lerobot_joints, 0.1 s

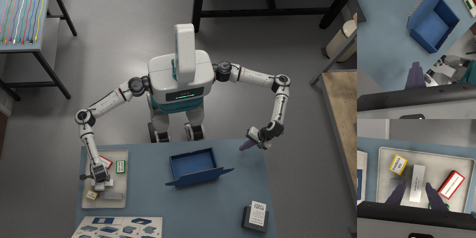R joints 73 71 -72 84 75 -97 114, 450 -531 44, -4 -17 -98, -97 23 0, 60. L joints 97 64 -82 97 115 -88 -4, 456 254 171, 0 -43 -91, -64 -70 33, 0. Torso joints 292. Base. Camera 814 -216 1654, -37 11 -92, 22 98 2
{"right_j1.pos": 73.5, "right_j2.pos": 71.4, "right_j3.pos": -71.5, "right_j4.pos": 84.1, "right_j5.pos": 75.5, "right_j6.pos": -96.7, "right_j7.pos": 114.2, "right_grip.pos": 47, "left_j1.pos": 96.5, "left_j2.pos": 64.0, "left_j3.pos": -82.4, "left_j4.pos": 97.4, "left_j5.pos": 115.2, "left_j6.pos": -88.1, "left_j7.pos": -3.6, "left_grip.pos": 0, "t1.pos": 291.8, "forward.pos": 0.0, "left.pos": 0.0, "turn_left.pos": 0.0}

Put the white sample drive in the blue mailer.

{"right_j1.pos": 71.3, "right_j2.pos": 71.3, "right_j3.pos": -71.9, "right_j4.pos": 84.0, "right_j5.pos": 75.1, "right_j6.pos": -94.0, "right_j7.pos": 114.6, "right_grip.pos": 47, "left_j1.pos": 96.5, "left_j2.pos": 64.0, "left_j3.pos": -82.4, "left_j4.pos": 97.3, "left_j5.pos": 115.2, "left_j6.pos": -88.2, "left_j7.pos": -3.6, "left_grip.pos": 0, "t1.pos": 291.8, "forward.pos": 0.1, "left.pos": 0.0, "turn_left.pos": 0.0}
